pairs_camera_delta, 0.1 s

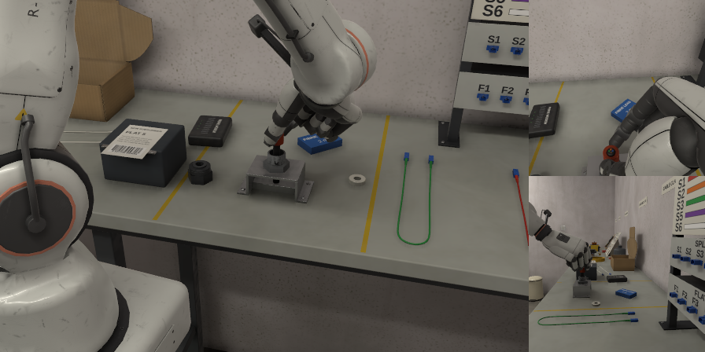R 27 -74 996, -46 53 71, 57 -43 70, 8, tips 22 45 176, 22 85 178, 9 64 89, -15 60 80, -31 60 73. Camera 1418, 0 -86 -51

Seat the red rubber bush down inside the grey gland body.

position x=-1 y=+15 z=+9 rotation rx=+0.1 ry=+0.1 rz=+0.0 grip=-8 thumb thumb_x=+1 thumb_y=+9 thumb_z=-2 index index_x=+1 index_y=-6 index_z=-2 middle middle_x=+0 middle_y=+0 middle_z=+0 ring ring_x=+0 ring_y=+0 ring_z=+0 little little_x=+1 little_y=-1 little_z=+0
